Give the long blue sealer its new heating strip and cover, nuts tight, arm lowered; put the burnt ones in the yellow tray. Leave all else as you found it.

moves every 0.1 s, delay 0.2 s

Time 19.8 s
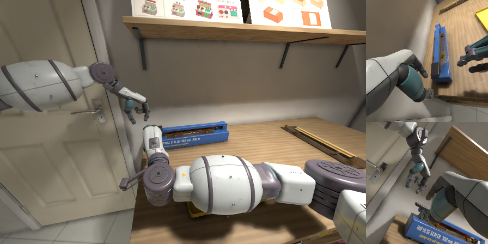C525 R465574365479550584492413549021t522529653i522587654m508554593e595570302 L443565393499600499421498438023t521472653i522412655m509445593e350528295 E514526

Re499469507
Re498466507
Re496464507
Re495465506
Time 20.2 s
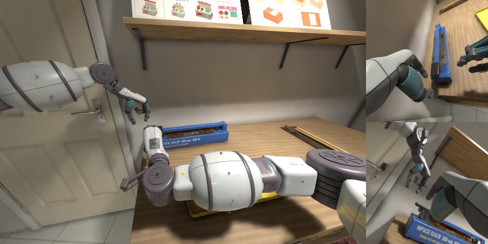C525 R465574365478550584492413549021t522529653i522587654m508554593e594558305 L443566393498600499421498438023t521472653i522412655m509445593e350529295 E514526

Re496475504 Le500504501
hold
hold
hold
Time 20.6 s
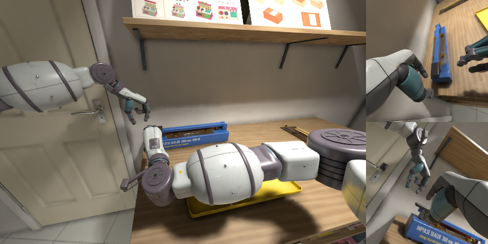C525 R465574365478550584492413549021t522529653i522587654m508554593e593549307 L443566393498600499421498438023t521472653i522412655m509445593e351530295 E514526

hold
R499501505 L502501504499502500500
R498502511 L505503509498504499500
R497504516 L508504514497507499500
